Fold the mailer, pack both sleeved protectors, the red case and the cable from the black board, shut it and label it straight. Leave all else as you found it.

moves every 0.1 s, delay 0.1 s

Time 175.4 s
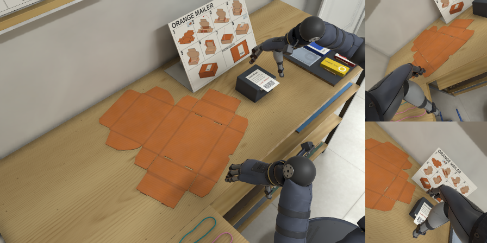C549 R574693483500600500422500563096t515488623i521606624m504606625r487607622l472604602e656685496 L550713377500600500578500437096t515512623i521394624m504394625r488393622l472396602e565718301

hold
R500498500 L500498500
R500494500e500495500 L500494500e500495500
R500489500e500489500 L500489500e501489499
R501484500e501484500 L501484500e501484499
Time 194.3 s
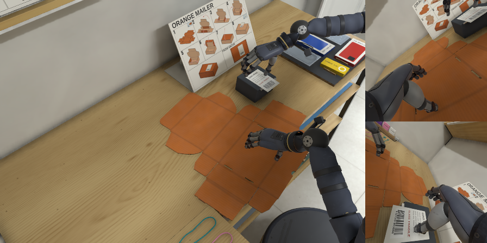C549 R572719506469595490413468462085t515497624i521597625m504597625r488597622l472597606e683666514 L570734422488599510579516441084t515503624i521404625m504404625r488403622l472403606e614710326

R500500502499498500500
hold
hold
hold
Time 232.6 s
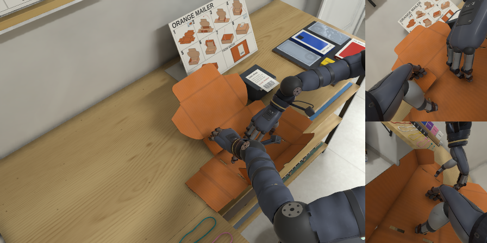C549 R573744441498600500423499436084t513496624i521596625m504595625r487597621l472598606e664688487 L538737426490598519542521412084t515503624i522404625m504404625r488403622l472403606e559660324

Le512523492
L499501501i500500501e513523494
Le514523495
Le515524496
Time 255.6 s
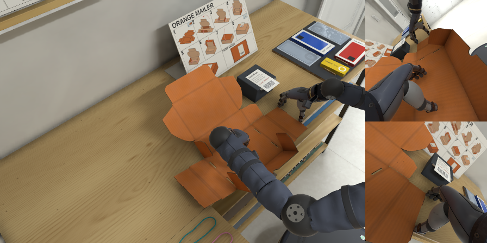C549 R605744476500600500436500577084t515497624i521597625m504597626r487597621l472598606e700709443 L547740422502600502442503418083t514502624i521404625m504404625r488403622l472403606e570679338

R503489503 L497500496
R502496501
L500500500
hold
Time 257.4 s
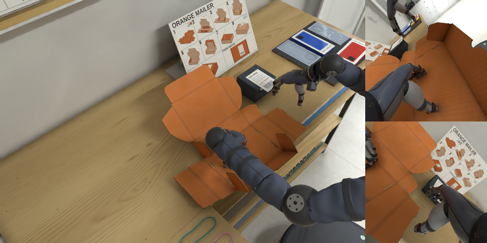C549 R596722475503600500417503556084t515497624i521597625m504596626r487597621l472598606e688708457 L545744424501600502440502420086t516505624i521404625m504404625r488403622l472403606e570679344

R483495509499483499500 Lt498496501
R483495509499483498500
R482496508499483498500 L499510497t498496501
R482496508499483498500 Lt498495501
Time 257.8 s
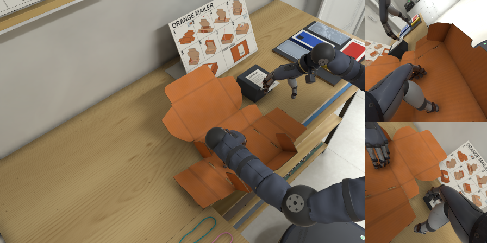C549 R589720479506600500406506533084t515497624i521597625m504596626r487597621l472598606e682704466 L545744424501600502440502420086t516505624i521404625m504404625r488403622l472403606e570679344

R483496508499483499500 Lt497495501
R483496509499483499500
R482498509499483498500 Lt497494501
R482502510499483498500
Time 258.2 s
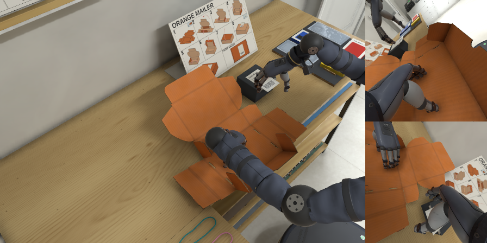C549 R582718482509600501401509507084t515497624i521597625m504596626r487597621l472598606e675700474 L545744424501600502440502420086t516504624i521404625m504404625r488403622l472403606e570679344

R484516511499486499500
R487528512499491500500 Lt496494500
R492529508500496500500 Lt496493500
R496524503 Lm499500501
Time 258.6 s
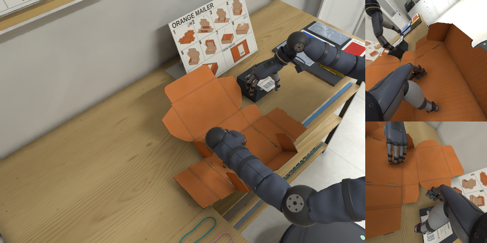C549 R577726486510599501401510488084t515497624i521597625m504596626r487597621l472598606e670696478 L545744424501600502440502420086t516504624i521404625m504403625r488403622l472403606e570679344

R498521500500500500500
R499520500
R499520501 Lt496493501
R499519502 Lt496493501m500501501
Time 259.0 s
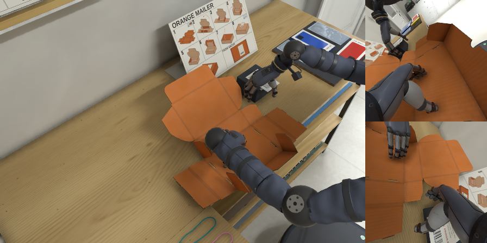C549 R577734486510599501401510488084t515497624i521597625m504596626r487597621l472598606e671698476 L545744424501600502440502420085t516504624i521404625m504403625r488403622l472403606e570679343

R498512501
Lt496492501m500501501
Rl500499501
Lm500502500
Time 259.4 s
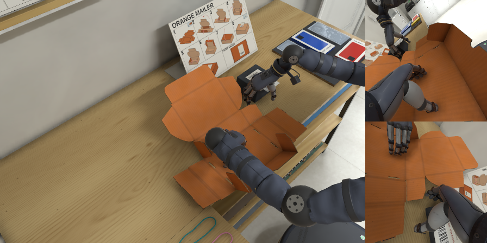C549 R577738487510599501401510488084t515497624i521597625m504596626r487597621l472598606e671699475 L545744424501600502440502420085t516504624i521404625m504403626r488403622l472403606e570679343

Rl500499500
Lt495492501
R500502498
R502503493l499502499 Lt495491501
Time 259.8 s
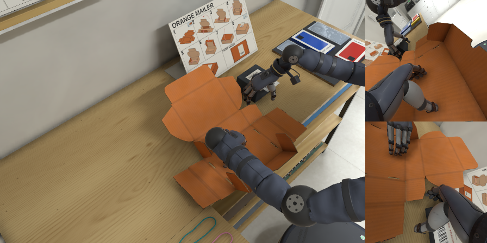C549 R576738486510599502401510488084t515497624i521597625m504596626r487597621l473595607e671698475 L545744424501600502440502420085t516504624i521404625m504403625r488403622l472403606e570679343

R506499490500500501500
R512488490499500504500 Lm500503501
R515483486499502506500
R511485479499507507500
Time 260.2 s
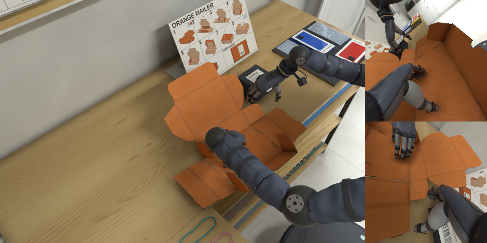C549 R581735482506600501401506488085t515497624i520597625m504596626r487597621l473594607e676700474 L545744424501600501440502420085t516504624i521404625m504403625r488403622l472403606e570679344

R503488474499511506500i501498500 Lt495490500
R496491471500513505500
R491493471500513505500e498514468 Lm500503501
R486495472500513505500i501502500 Lt495489501
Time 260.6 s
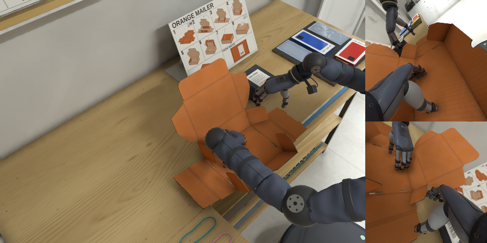C549 R582729471496600501400496505083t515497624i520594625m504596626r487597621l473594607e683704466 L545744424501600502440502420086t515504624i521404625m504403625r488403622l472403606e570679343

R481499474501512504500
R477502476501511504500i501503500e486505479 Lt495489501
R475507479501509504500e488500494
R473512484502505505500e489498502 Lm500505500
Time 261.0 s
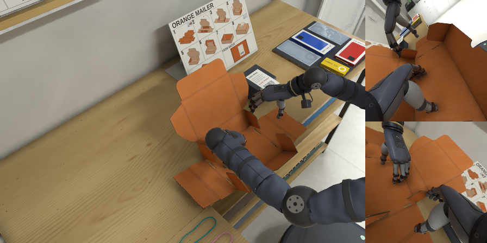C549 R575729459490599502403489523084t515497624i521596626m504596626r487597621l473594607e679709454 L545744424501600502440502420085t515503624i521404625m504402625r488403622l472403606e570679343

R474517490502502506500e491498505
R476522495501501506500i501501500e493498508
R482519499501500505500e495499505 Lt495489502
R491510501e498500501
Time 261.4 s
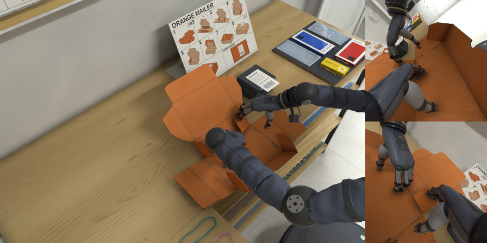C549 R564736455481598506406481526084t515497624i522597626m504596626r487597621l473594607e675708456 L545744424501600502440502420085t515504624i521404625m504403625r488403622l472403606e570679343

Lt494488501m501505501
R498501501i499500500
Ri499499500
hold
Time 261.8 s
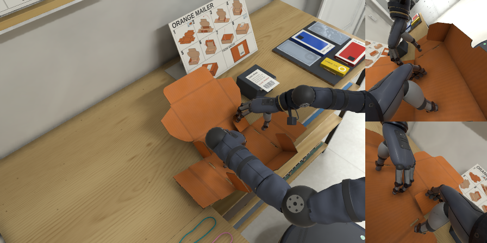C549 R563737455480598506406479526084t515497624i521597626m504596626r487597621l473594607e675708456 L545744424501600502440502420085t515503624i521404625m504403625r488403622l472403606e570679343

hold
R497503502
R496503502m500501499 Lm500506501
hold
Lt495489501
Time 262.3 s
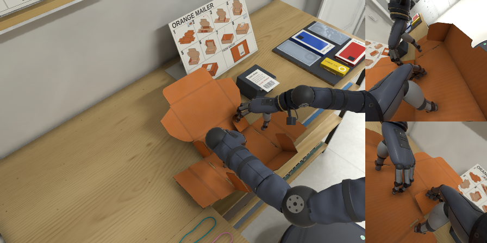C549 R563737456480598506406479526084t515497624i521596626m504596626r487597621l473595607e674708456 L545744424501600502440502420084t514503624i521404625m504403625r488403622l472403606e570679343

hold
Lt496489501
R498502501i500501499m500499500
R497504502
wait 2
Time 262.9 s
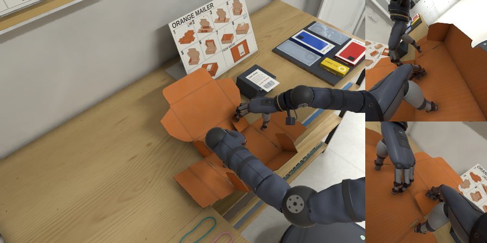C549 R562738456480598506406479526084t515497624i521596625m504596625r487597621l473595607e674708456 L545744424501600502440502420084t514503625i521404625m504403626r488403622l472403606e570679343

R508492504499500497500i500500501m500500501
R522477508498500493500 Lt497489500m501506500
R531475518498496491500
R534484529498489491500
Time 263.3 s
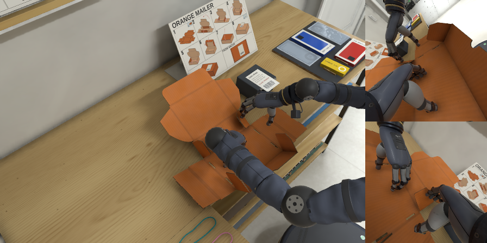C549 R569731458486599504404485525084t515497624i521597626m504596626r487597621l473595607e676707459 L545744424501600502440502420084t514503624i521404625m504404625r488403622l472403606e570679343

R533488535498486492500 Lt497489501
R531485537498487493500 Lm500504500
R530477527499491497500
R530468513501497502500 Lt497489501m499503501
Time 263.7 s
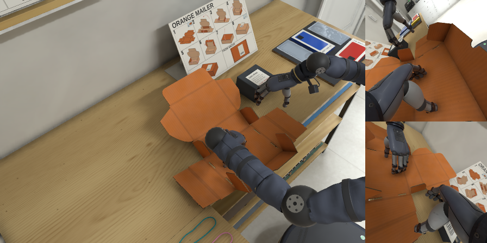C549 R584724472495600501400495508084t515497624i521596626m504596626r487597621l473595607e685700476 L545744424501600502440502420083t514503624i521404625m505405625r488403622l472403606e570679343

R527477499502502507500 Lm499502501
R522496489503505513500
R519510484504506516500
R517514483504506517500 Lt498489501m500502501
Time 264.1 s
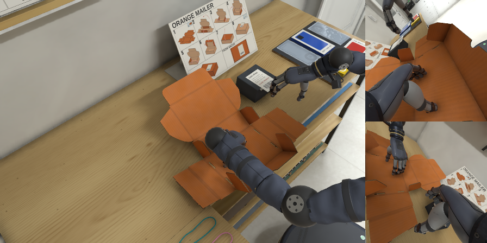C549 R595718471481598505403480511084t515497624i521596626m504596626r487597621l473595607e702696478 L545744424501600502440502420083t514502624i521404625m504405625r488403622l472403606e570679343

R516516483504506517500 Lm500501501
R515517483504506517500
R515518483505506517500 Lt498489502
R516518483505506517500 Lt498490502m499500501
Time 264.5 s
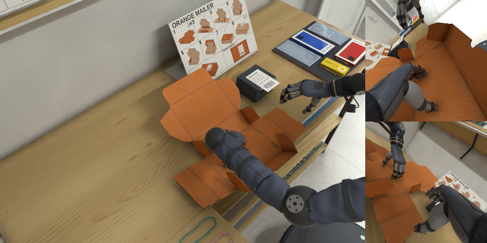C549 R602723463457589513412455517084t515497624i521596626m504596626r487597621l473595607e722699456 L545744424501600502440502420083t514502624i521404625m504405625r488403622l472403606e570679343

R516518483505505518500
R515518482504505518500
R515519482504506517500
R515519482504506517500 Lt499491500m499499500
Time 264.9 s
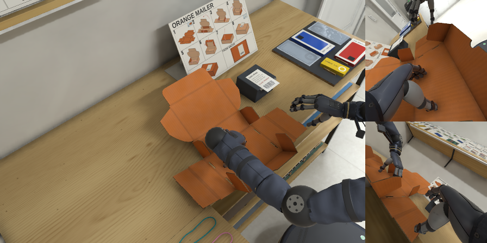C549 R609730456436573523429432520084t515497624i521596626m504596626r487597621l473595607e732696425 L545744424500600502440502420082t514502625i521404625m504405626r488403622l472403606e570679343

R515522477504505516500e490490454
R516527472504505515500e492494474 Lt499492500
R516531468502504511500e495499490
R514533465501502505500e498502501 Lm499499501
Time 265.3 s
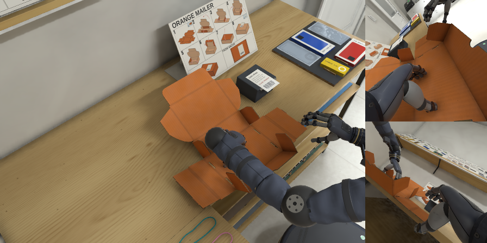C549 R617740445423555532449417520084t515497624i521596626m504596626r487597621l473595607e729692403 L545744424500600501440501420082t514502624i521404625m504404625r488403622l472403606e570679344

R508525473e500503505 Lt500492501
R502512489 Lt500493501
hold
hold
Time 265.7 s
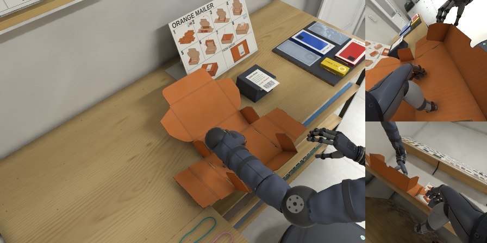C549 R621748436422553534451415520084t515497624i521596626m504596626r487597621l473595607e728692404 L545744424501600502440502420083t514502624i521404625m504405625r488403622l472403606e570679343

R497504501 Lm499498500
R494523503e490513516 Lt500493501
R490542506e479524530
R485542512e473525529 Lt500494501m500497500
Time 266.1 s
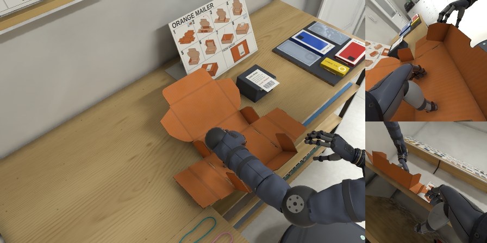C549 R619754436422553533451415520084t515497624i521596626m504596626r487597621l473595607e727695407 L545744423500600502439502420082t514502624i521404625m504404625r488403622l472403606e570679344

R480530517
R479511518 Lt500494501
R481495517499500498500
R491481512498500496500 Lm499497501
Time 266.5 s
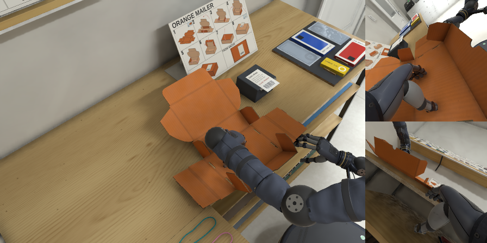C549 R612764443422553533451415520084t515497624i521596626m504596626r487597621l473595607e716703416 L545744424500600501440501420083t515502624i521404625m504404625r488403622l472403606e570679343

R501472508498500495500
R507469508498497496500m500501499
R508468510498493497500
R506468510499491496500m500502499 Lt500496500m500497500
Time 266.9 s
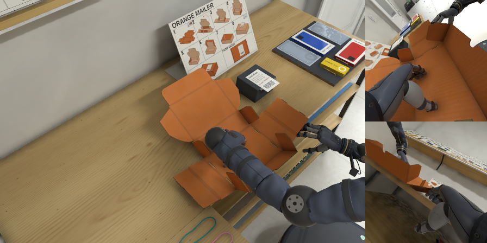C549 R613752447424559529445419521083t515497624i521596626m504595625r487597621l473595607e724699416 L544744424500600502440502420083t515501625i521404625m504404626r488403622l472403606e570679344

R503468508499490496500m499503500
R500468506499490496500
R496467504498490495500
R489469500498488494500 Lt499495501
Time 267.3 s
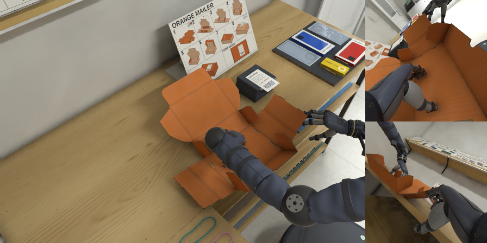C549 R614738449425564517438423513084t515497624i521595626m503597625r487597621l473595607e735694427 L544744424500600502440502420083t515502624i521404625m504404625r488403622l472403606e570679344

R483473496499487494500i500501499m501499500
R478476492500485493500 Lm500496500
R475479490500484493500i501503499 Lt500494501
R473484488500484492500
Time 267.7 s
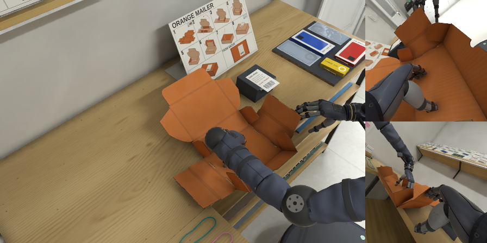C549 R607726446430571501429430500083t515497624i520594625m504597625r487597621l473595607e736692445 L545744424500600502440501420084t515502624i521404625m504403625r488403622l472403606e570679344

R472489486500484492500
R472494484500487494500i500503500
R476498486500493497500
R499502500500502501500 Lm500498501
